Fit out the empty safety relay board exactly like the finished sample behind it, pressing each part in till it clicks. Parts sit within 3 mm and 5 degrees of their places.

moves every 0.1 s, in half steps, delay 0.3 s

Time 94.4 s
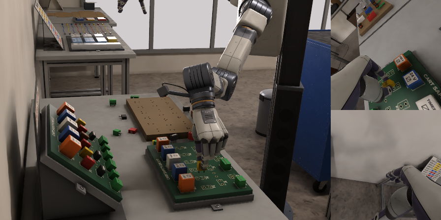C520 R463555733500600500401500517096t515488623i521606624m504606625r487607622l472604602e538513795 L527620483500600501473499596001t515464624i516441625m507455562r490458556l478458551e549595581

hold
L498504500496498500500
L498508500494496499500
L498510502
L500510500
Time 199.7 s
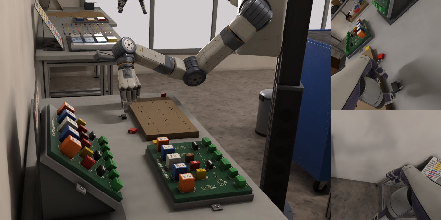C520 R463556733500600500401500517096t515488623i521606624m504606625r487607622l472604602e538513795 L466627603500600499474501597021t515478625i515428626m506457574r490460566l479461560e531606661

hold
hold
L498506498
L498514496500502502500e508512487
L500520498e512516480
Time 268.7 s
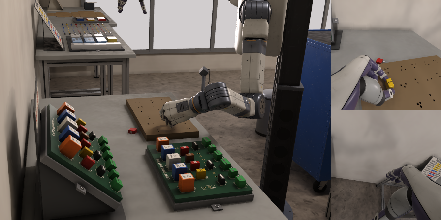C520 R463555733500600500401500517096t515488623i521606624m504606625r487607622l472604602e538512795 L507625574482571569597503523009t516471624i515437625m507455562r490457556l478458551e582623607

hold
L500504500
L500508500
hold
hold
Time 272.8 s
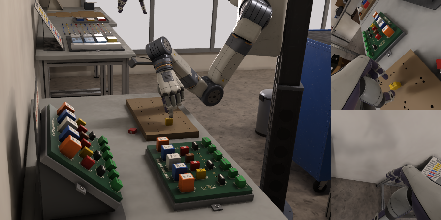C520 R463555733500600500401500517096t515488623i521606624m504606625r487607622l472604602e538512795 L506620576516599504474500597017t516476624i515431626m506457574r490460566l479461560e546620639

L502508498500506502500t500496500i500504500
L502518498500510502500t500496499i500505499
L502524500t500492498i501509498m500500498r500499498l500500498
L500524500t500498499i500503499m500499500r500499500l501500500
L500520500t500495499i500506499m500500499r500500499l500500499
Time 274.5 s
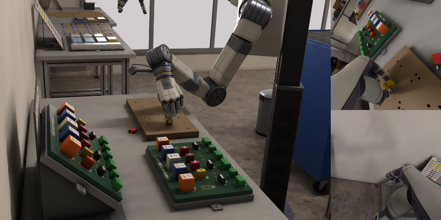C520 R463555733500600500401500517096t515488623i521606624m504606625r487607622l472604602e538512795 L506626576516599504478500597006t515468625i515437626m506457574r490460566l478461559e549621642

Lt501490496i502510496m500500498r500500498l501500498
Lt502485494i503514494m500500497r500500497
L500496500t501484495i502514495m500500497l501500497
L500488500m500500497r500500497
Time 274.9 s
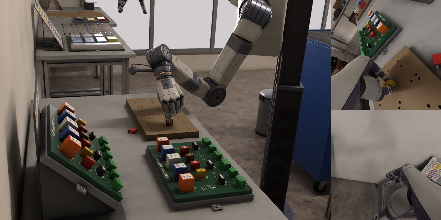C520 R463555733500600500401500517096t515488623i521606624m504606625r487607622l472604602e538512795 L506626576516599504478500597001t515465625i516441627m506457574r490460566l478461559e549621642

L500476500500502500500m500500497r500500497l501500497
L500464498500506500500m500500497r500500497
L501462490500520500500
L504468479500540500500t502486495m500500497r500500497l500500498
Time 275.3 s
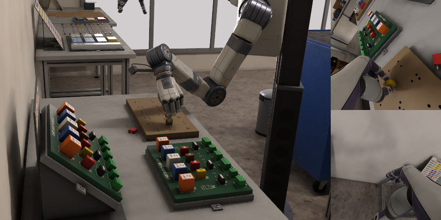C520 R463555733500600500401500517096t515488623i521606624m504606625r487607622l472604602e538512795 L506626576516599504478500597000t515464624i516441626m506456571r490460563l479461557e549621642

L506480469500556500500
L508486465500568500500e543518458
L508490463500572500500m500500497r499499498l500499499
L507492461498576500500
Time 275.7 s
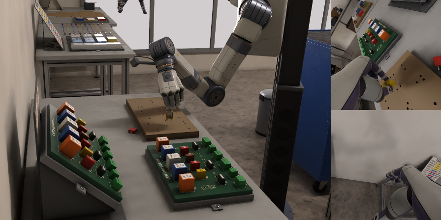C520 R463555733500600500401500517096t515488623i521606624m504606625r487607622l472604602e538512795 L506619574517599502490500600000t515464624i516441626m506456568r490460560l479461554e548621639

L507494461496574502500
L510496463493574505500m500499498r500499499l500499499
L510496465489572507500e571512455
L512498464485572510500e599508440
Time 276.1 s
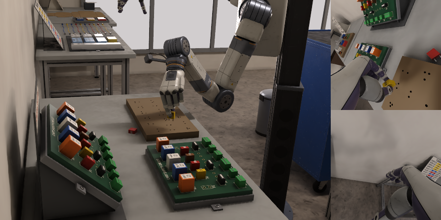C520 R463555733500600500401500517096t515488623i521606624m504606625r487607622l472604602e538513795 L508617567516598494536500593000t515464624i516441626m506456564r490459557l479460552e556624631

L512498464481570512500r500498499l500499499e610504442
L512500464477570513500
L512502466473568513500
L512502466469568512500
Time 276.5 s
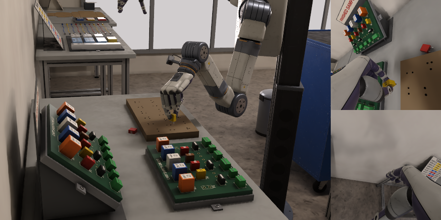C520 R463555733500600500401500517096t515488623i521606624m504606625r487607622l472604602e538512795 L509616559507598481576507565001t515464624i516441626m507455562r490459557l478459551e570626621

L512504466467566510500
L512504464465564508500
L512506464464562504500e571472457
L512506462460564501500e561468452
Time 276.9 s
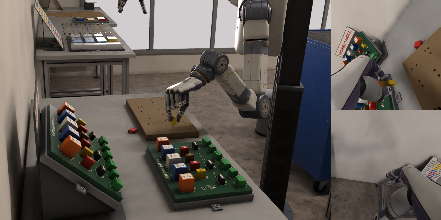C520 R463555733500600500401500517096t515488623i521606624m504606625r487607622l472604602e538512795 L510616552487593465595521521001t515464624i516441626m507455562r490457556l478458550e589625613

L510506463459562497500e548464448
L511504460459562495500e541458441
L510504463460562489500e528452434
L509506461462562484500e515448428
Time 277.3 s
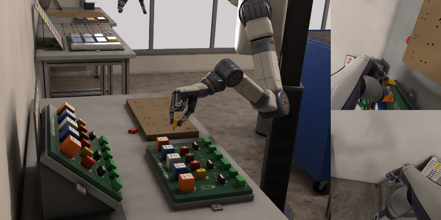C520 R463555733500600500401500517096t515488623i521606624m504606625r487607622l472604602e538513795 L512616545467582453594523475001t515464624i516441626m507455562r490457556l478458550e604620604

L507504461473562475500e498436414
L505504461487558463500
L502502464504552453500
L498502468518544449500
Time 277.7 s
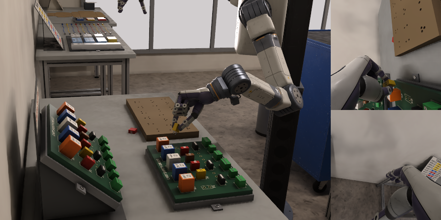C520 R463555733500600500401500517096t515488623i521606624m504606625r487607622l472604602e538513795 L513617537452572450576505435001t515464624i516441626m507455562r490457556l478458550e610611592

L497500472528536450500
L497502478531528456500
L498502482530522462500
L498504486525516471500
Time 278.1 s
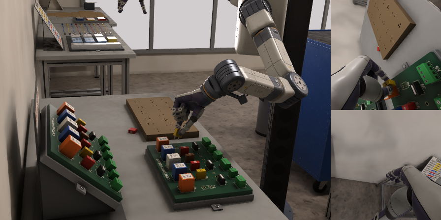C520 R463555733500600500401500517096t515488623i521606624m504606625r487607622l472604602e538512795 L514618531458584466546488412001t515464624i516441626m507455562r490457556l478458550e603594572

L499506490517510478500
L499510494510504487500
L500510498t503486495
L502508500502500498500
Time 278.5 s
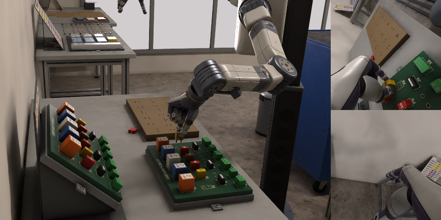C520 R463555733500600500401500517096t515488623i521606624m504606625r487607622l472604602e538512795 L514619528477597490529496404001t515464624i516441626m507455562r490457556l478458550e588579561

hold
hold
hold
L500506498504498502500
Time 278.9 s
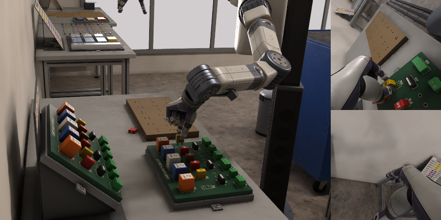C520 R463555733500600500401500517096t515488623i521606624m504606625r487607622l472604602e538512795 L514621528483598495527499404001t515464624i516441626m507455562r490457556l478458550e583576560

L500512498506498501500
L500514498506498501500
L500512498
L498510498
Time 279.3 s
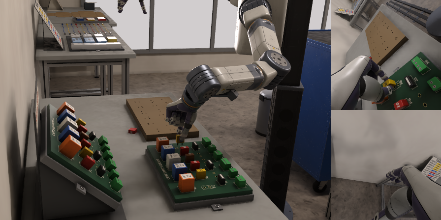C520 R463555733500600500401500517096t515488623i521606624m504606625r487607622l472604602e538512795 L514621528483598495527500404001t516464624i516441626m507455562r490457556l478458550e583576560

L500512500
hold
hold
hold
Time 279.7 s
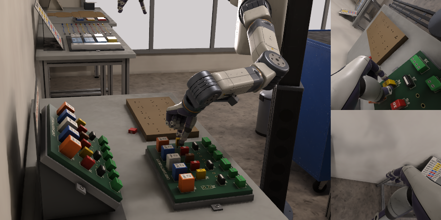C520 R463555733500600500401500517096t515488623i521606624m504606625r487607622l472604602e538512795 L514623527482598498528503404001t516464624i516441626m507455562r490457556l478458550e582577560

L500512500t503480492i504521491m500500501
L500518500t503478491i504522490
L500524500i504523490
L502528498
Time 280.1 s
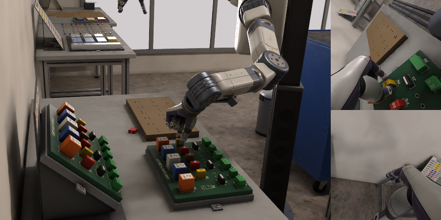C520 R463555733500600500401500517096t515488623i521606624m504606625r487607622l472604602e538512795 L514624528482598498528503404001t515464624i516441626m507455562r490457556l478458550e582577560

Lm500500499
Li504522491
hold
L500518498
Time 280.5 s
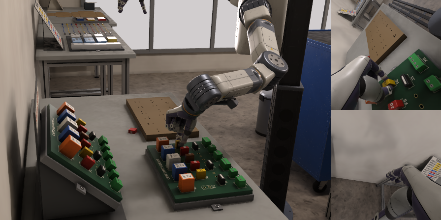C520 R463555733500600500401500517096t515488623i521606624m504606625r487607622l472604602e538512795 L514626528482598498528503404000t515463624i516442625m507455563r490457556l478458550e581578561

hold
L502512500t501482494i500520492
L502500500t502485495i500517493
L502494500t502486495i501515494
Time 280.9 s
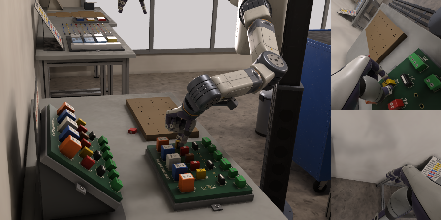C520 R463555733500600500401500517096t515488623i521606624m504606625r487607622l472604602e538513795 L514626527482598498528503404000t517463624i519441626m507455562r490457556l478458550e581578561

Lt503487496i502514496
Lt502488496i501513496
Li502512496
Lt502489497
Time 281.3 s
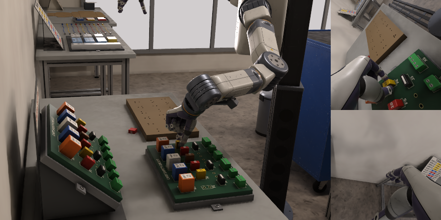C520 R463556733500600500401500517096t515488623i521606624m504606625r487607622l472604602e538513795 L514625527483598498528503404001t516464624i516441625m507455562r490457556l478458550e581578560

Lt502492498i502509497
Lt501497499i500503499
L500496500t500501500i499499500
L500484500496500498500t500503500i499497500
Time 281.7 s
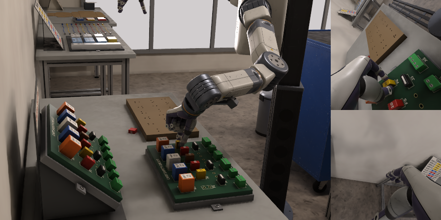C520 R463555733500600500401500517096t515488623i521606624m504606625r487607622l472604602e538512795 L514625527483598498528503404001t516464624i516441626m507455562r490457556l478458550e582578560

L498474502490500497500t500505500i499495500
L497478508473498491500t499510499i499490499m500501505r500502504l500502504
L494492513454496485500t499508500i499492500m500501504r500501504l500501503
L490500519439494481500i500496500m500501507r500502507l501502506e546496500
L485500524439490481500m500500504r500500504l501501502e534488496
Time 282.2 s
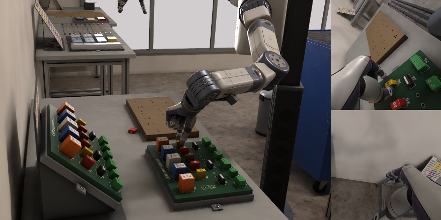C520 R463555733500600500401500517096t515488623i521606624m504606625r487607622l472604602e538512795 L514623527483599495528500404006t516467625i515438626m507455562r490457556l478458550e583577560

L468500538468476482500r500500504l500500502
L450500550502460486500m500500502r500500502l500500502
L438498554535452492500m500500502r500500502l500500503
L442498549552452494500m500500502l500500502
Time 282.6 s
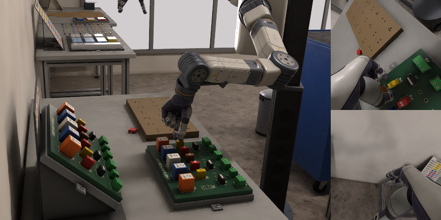C520 R463555733500600500401500517096t515488623i521606624m504606625r487607622l472604602e538512795 L513621529495592461529464411017t515475625i515430626m507457569r490459562l479460556e590576560

L445498547560456495500m500500502r500501501l500500501
L445498547560458493500m500500502r500501501l501500501
L442500551559458489500m500500502
L436502556556456483500m499500502
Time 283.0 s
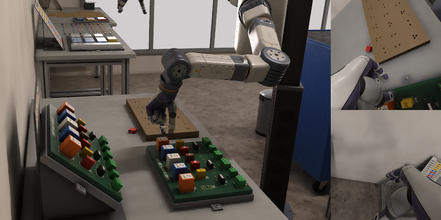C520 R462555733500600500401500517096t515488623i521606624m504606625r487607622l472604602e538513795 L503621540512596475551472418017t515475625i515430626m507457571r490459565l478460558e581573559

L431506563550452480500
L428510569543450477500m500500501
L434516566536456478500
L443520559530460480500
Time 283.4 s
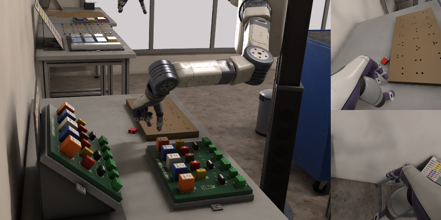C520 R463555733500600500401500517096t515488623i521606624m504606625r487607622l472604602e538513795 L492621551521596518572497430017t515475625i515431626m506457573r490460566l479460559e568574560

L455530546524468485500
L468534534519476492500
L482532518512486497500
L493526507
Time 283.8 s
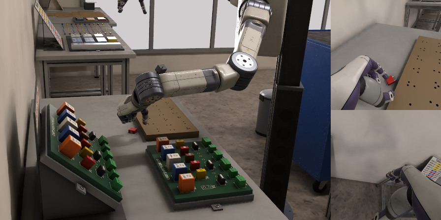C520 R463555733500600500401500517096t515488623i521606624m504606625r487607622l472604602e538513795 L480623565524584549589500455017t515475625i515431626m507457574r490460566l479460559e559580566

L498516500
L500506500
hold
hold
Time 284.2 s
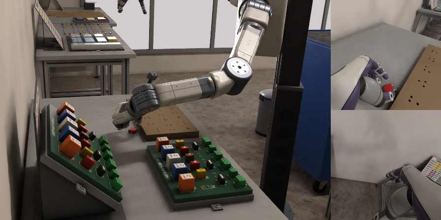C520 R463555733500600500401500517096t515488623i521606624m504606625r487607622l472604602e538513795 L475629570522578559594500465017t515475625i515431626m507457574r490460566l479460559e557585569

L502506500
L502514498
L502522498
L500520500
L500518502
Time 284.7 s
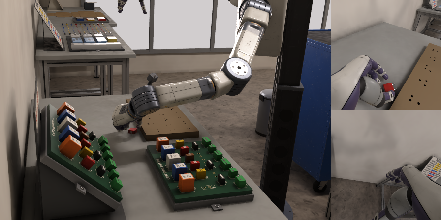C520 R463555733500600500401500517096t515488623i521606624m504606625r487607622l472604602e538513795 L475630570522578559594500465017t515475625i515431626m507457574r490460566l479460559e557585570

L500512500
hold
hold
hold
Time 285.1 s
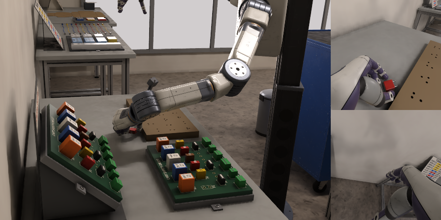C520 R463555733500600500401500517096t515488623i521606624m504606625r487607622l472604602e538513795 L475634570522578559594500465017t515475625i515431626m507457574r490460566l479460559e556587571

Lt500495500i500507500
hold
Lt499494500i500507500
Lt499499499
Lt500494498i501508497m500500499
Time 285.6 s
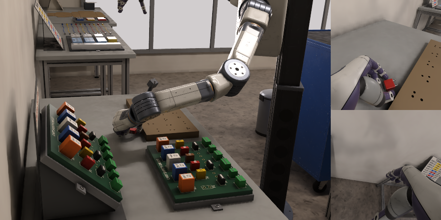C520 R463555733500600500401500517096t515488623i521606624m504606625r487607622l472604602e538513795 L475634569522578559594500465015t516475625i515432626m507457574r490460566l479460559e556587571

Lt501489497i502513496m500500497r500500497l500500498
Lt501487497i502513496
Lt500491498i501507498m500500497r500500497l501500497
L500496500t500493498i501506498m500500497r500500497
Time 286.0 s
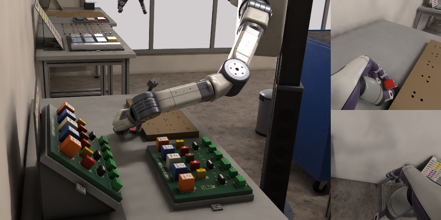C520 R463555733500600500401500517096t515488623i521606624m504606625r487607622l472604602e538513795 L475634569522578559594500465010t515472624i515437626m507457574r490460566l479460559e556587571

L500490500m500500497r500500497l500500498
L502476502496498500500m500500497r500500497l500500498
L506462503490496503500m500500497r500499498l500500498
L515454506481492506500
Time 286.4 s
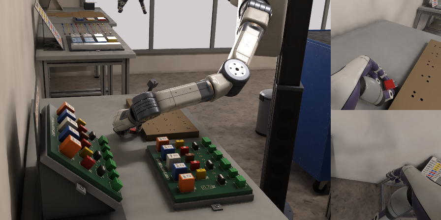C520 R463555733500600500401500517096t515488623i521606624m504606625r487607622l472604602e538513795 L476634569522578559594500465010t515472624i515437626m507457570r490460562l479460556e556587571

L525456509471488510500e591490471
L532462514461484511500t501493499m500499498r499499499l500499499e601506484
L540466517449480512500e608516495
L545472519439476513500t501491498i501508498r499499499l500499499e609512499
